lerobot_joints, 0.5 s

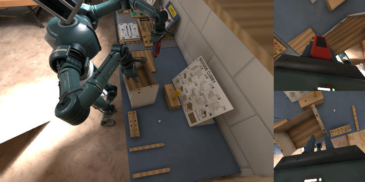R joints 129 67 -109 132 94 -84 63, 386 -250 1145, 34 0 -94, 0 -100 0, 30. L joints 108 7 -101 64 -70 90 -164, 533 7 1134, 0 -2 -100, -64 -77 1, 42. Torso joints 461. Base. Camera 362 -690 1712, 3 53 -85, 100 -5 1
{"right_j1.pos": 128.9, "right_j2.pos": 67.3, "right_j3.pos": -109.3, "right_j4.pos": 132.1, "right_j5.pos": 94.0, "right_j6.pos": -83.8, "right_j7.pos": 63.3, "right_grip.pos": 27, "left_j1.pos": 108.5, "left_j2.pos": 6.7, "left_j3.pos": -100.7, "left_j4.pos": 63.8, "left_j5.pos": -69.6, "left_j6.pos": 89.9, "left_j7.pos": -164.1, "left_grip.pos": 38, "t1.pos": 461.5, "forward.pos": 0.0, "left.pos": 0.0, "turn_left.pos": 0.0}

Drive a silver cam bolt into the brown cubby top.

{"right_j1.pos": 129.0, "right_j2.pos": 67.3, "right_j3.pos": -109.3, "right_j4.pos": 132.2, "right_j5.pos": 94.1, "right_j6.pos": -83.9, "right_j7.pos": 63.4, "right_grip.pos": 27, "left_j1.pos": 108.6, "left_j2.pos": 6.9, "left_j3.pos": -100.7, "left_j4.pos": 64.0, "left_j5.pos": -69.6, "left_j6.pos": 89.9, "left_j7.pos": -164.0, "left_grip.pos": 18, "t1.pos": 461.6, "forward.pos": -4.9, "left.pos": -76.1, "turn_left.pos": -8.5}
